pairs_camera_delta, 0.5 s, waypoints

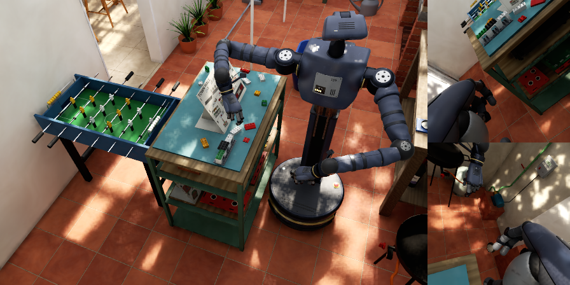R 107 -116 1703, 7 65 76, 42 67 -61, 44, tips 15 17 124, 24 77 126, 6 76 125, -10 40 66, -21 39 59. L 428 189 1710, 7 65 76, 89 30 -34, 35, tips 15 -12 111, 15 -81 112, 6 -43 74, -10 -40 66, -21 -39 59. Base. Camera 2437, -7 -65 -76

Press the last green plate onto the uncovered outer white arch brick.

R: position x=+0 y=-1 z=+1 grip=+1 thumb thumb_x=+0 thumb_y=+0 thumb_z=+0 middle middle_x=+0 middle_y=+0 middle_z=+0 ring ring_x=+0 ring_y=+0 ring_z=+0 little little_x=+0 little_y=+0 little_z=+0 | L: position x=-1 y=+0 z=+0 grip=+1 thumb thumb_x=+0 thumb_y=+0 thumb_z=+0 index index_x=+0 index_y=+0 index_z=+0 middle middle_x=+0 middle_y=+0 middle_z=-1 ring ring_x=+0 ring_y=+0 ring_z=-1 little little_x=+0 little_y=+0 little_z=+0 | base forward=+0 left=+0 turn_left=-16.5
